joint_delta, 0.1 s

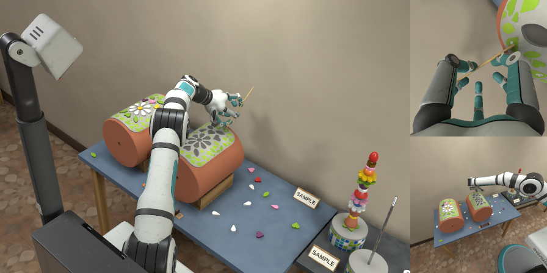R joints -35 58 53 -58 56 -6, 819 319 287, 70 -37 -61, 39 91 -11, 49, tips 0 -17 141, 38 -1 145, 23 33 146, -23 33 146, -38 2 144. Torso joints 649. Base. Camera -402 -521 1298, 62 50 -61, 65 -76 4

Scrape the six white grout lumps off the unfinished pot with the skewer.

R501497506496496506485t500526477i500488501m500500500r500500500l499486503 B500500500
